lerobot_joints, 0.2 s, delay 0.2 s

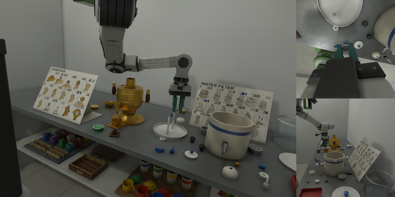R joints -42 59 95 117 -59 -99 -102, 648 -142 184, 1 0 -100, 47 -88 0, 21. Torso joints 508. Base. Camera -165 -381 469, 86 42 -28, 46 -88 9
{"j1.pos": -41.8, "j2.pos": 58.7, "j3.pos": 95.5, "j4.pos": 117.2, "j5.pos": -59.3, "j6.pos": -99.3, "j7.pos": -102.2, "grip.pos": 22, "t1.pos": 507.6, "forward.pos": 0.0, "left.pos": 0.0, "turn_left.pos": 0.0}

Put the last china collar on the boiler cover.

{"j1.pos": -55.2, "j2.pos": 64.8, "j3.pos": 94.1, "j4.pos": 118.5, "j5.pos": -65.8, "j6.pos": -98.3, "j7.pos": -100.0, "grip.pos": 0, "t1.pos": 507.7, "forward.pos": 0.0, "left.pos": -0.1, "turn_left.pos": 0.0}
